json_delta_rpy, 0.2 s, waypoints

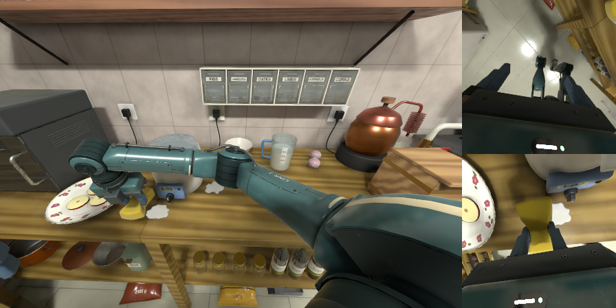R 546 9 71, 23 -14 -96, -49 -87 1, 37. L 351 204 217, 0 0 -100, 0 -100 0, 110. Camera 104 -49 453, 71 -47 -53, -55 -83 0

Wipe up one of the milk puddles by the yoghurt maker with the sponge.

{"right": {"position": {"x": 0.1, "y": -3.4, "z": -8.0}, "rotation": {"roll": 0.0, "pitch": 0.0, "yaw": -4.0}, "grip": 0.32}, "left": {"position": {"x": -0.1, "y": 0.2, "z": 0.0}}}
